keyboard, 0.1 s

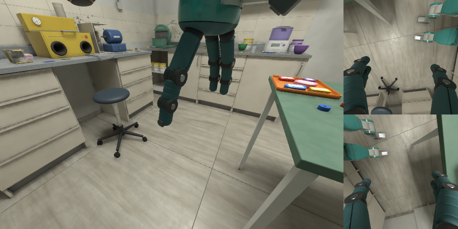R 282 85 -51, 0 100 0, 73 0 69, 126, tips 0 -75 145, 12 74 147, -12 74 147. L 44 82 188, -1 100 3, -69 2 -72, 126, tips 0 75 146, 12 -74 147, -12 -74 147. Base. Head 46 32. Camera 201, 0 52 85, 100 0 0

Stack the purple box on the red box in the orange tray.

B 0 15 -1.8
